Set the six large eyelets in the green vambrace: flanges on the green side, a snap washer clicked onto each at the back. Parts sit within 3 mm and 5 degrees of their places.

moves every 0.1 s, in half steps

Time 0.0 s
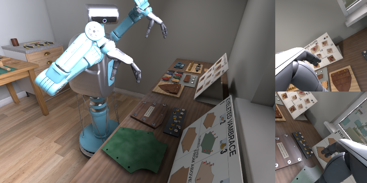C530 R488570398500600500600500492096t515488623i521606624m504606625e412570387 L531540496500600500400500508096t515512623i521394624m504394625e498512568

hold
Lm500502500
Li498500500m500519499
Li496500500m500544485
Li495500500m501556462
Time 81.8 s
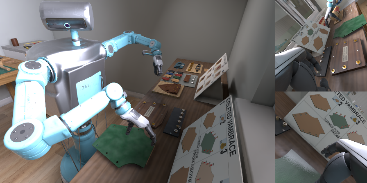C530 R505619357507600497590493456096t515488623i521606624m504607625e426585322 L536601479503599485479515597013t518473606i518433608m506456574e484553562

R488484480486500470500
R488484480486500470500
R488484482486500470500
R488484482486500470500
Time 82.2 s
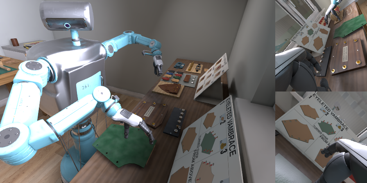C530 R503615353528595486585468459096t515488623i521606624m504607625e417586319 L537601479503599485479515596013t518473606i518433608m506456574e484553562

R488486480486500470500
R488486480486500470500e456502490
R490484480486500468500e456500490
R490484480486500468500
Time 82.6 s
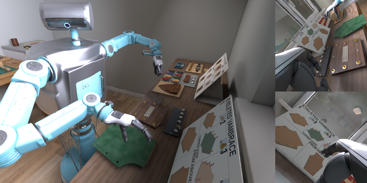C530 R502611348549584476575446463096t515488623i521606624m504607625e407587317 L536601479503599485479515596013t518473606i518433608m506456574e484553562

R488486480486500470500
R490486480486500470500
R490486482486500470500
R492490486490500476500
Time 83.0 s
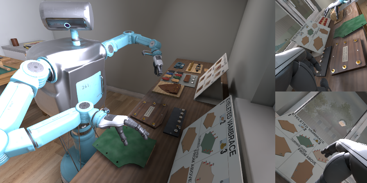C530 R500607344565569468562427470096t515488623i521606624m504607625e399589317 L536601479503599485479515596013t518473606i518433608m506456574e484553562

R494492490492498484500
R498496494496500492500
hold
hold
hold
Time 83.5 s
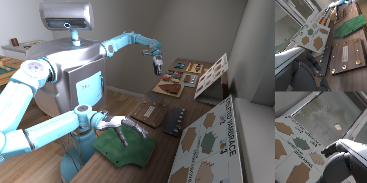C530 R500607343569565467558424472096t515488623i521606624m504607625e397589317 L537601479503599485479515597013t518473606i518433608m506456574e484553562

B495503500
B485509500
B474516500
B465522500
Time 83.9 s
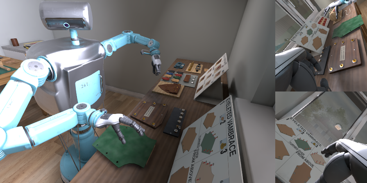C530 R496607349569565467558424472096t515488623i521606624m504607625e393589323 L533601484503599486479515597013t518473606i518433608m506456574e481553568

B458527500
B452530500
B449532500
B447534500
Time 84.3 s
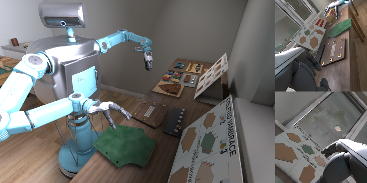C530 R483606370569565467558424472096t515488623i521606624m504607625e380589344 L520601505503599485479515597013t518473606i518433608m506456574e468553589

B448533500
B451531500
B455528500
B462524500
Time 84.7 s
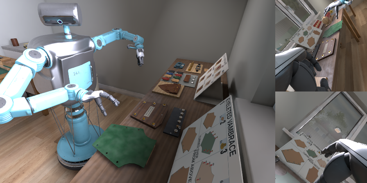C530 R469606392569565466558424472096t515488623i521606624m504607625e366589366 L506601528503599485479515596013t518473606i518433608m506456574e454553611

B470519500
B480513500
R502502496 B490506500
hold
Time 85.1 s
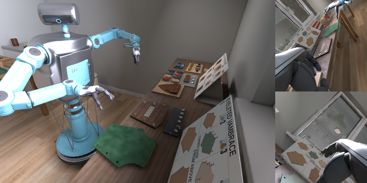C530 R463606402569564466558424472096t515488623i521606624m504607625e360589376 L500601538503599485478515596013t518473606i518433608m506456574e448553621

hold
hold
hold
hold
